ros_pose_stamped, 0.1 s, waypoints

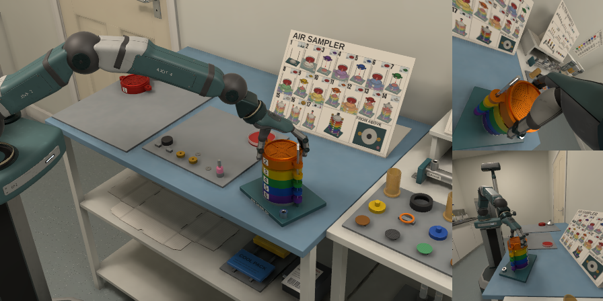R 701 377 152, 3 -3 -100, 84 54 0, 96, tips 15 -4 125, 21 113 119, 4 112 122. Base. Camera 1264 -856 1085, -42 71 -56, 88 47 -6
pose: {position: {x: 0.7014, y: 0.3771, z: 0.1523}, orientation: {x: 0.480, y: 0.877, z: -0.009, w: 0.020}}
gripper: {position: 0.0960}
thumb: {thumb_x: 0.0153, thumb_y: -0.0038, thumb_z: 0.1251}
index: {index_x: 0.0208, index_y: 0.1125, index_z: 0.1189}
middle: {middle_x: 0.0040, middle_y: 0.1118, middle_z: 0.1219}
base: {forward: 0.0000, left: 0.0000, turn_left: 0.000}

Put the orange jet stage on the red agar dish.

pose: {position: {x: 0.7013, y: 0.3783, z: 0.1441}, orientation: {x: 0.481, y: 0.876, z: -0.007, w: 0.020}}
gripper: {position: 0.0849}
thumb: {thumb_x: 0.0152, thumb_y: 0.0304, thumb_z: 0.1261}
index: {index_x: 0.0200, index_y: 0.0936, index_z: 0.1238}
middle: {middle_x: 0.0050, middle_y: 0.0961, middle_z: 0.1242}
base: {forward: 0.0005, left: 0.0000, turn_left: 0.000}
